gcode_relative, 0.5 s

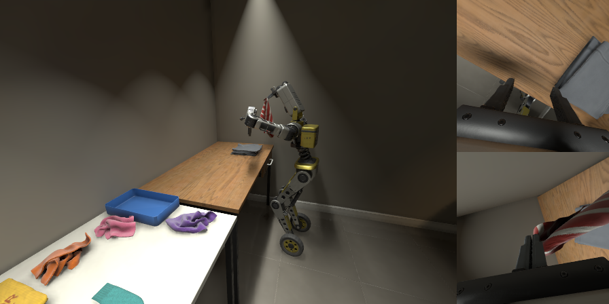R 430 -360 1377, 82 0 -57, -57 0 -82, 2. L 413 136 1082, 8 4 -100, 51 -86 0, 66. Base. Camera -311 1650 1430, 51 -81 -29, -85 -52 -3

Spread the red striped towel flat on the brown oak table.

M100 (base) 1.4 0.0 1.4
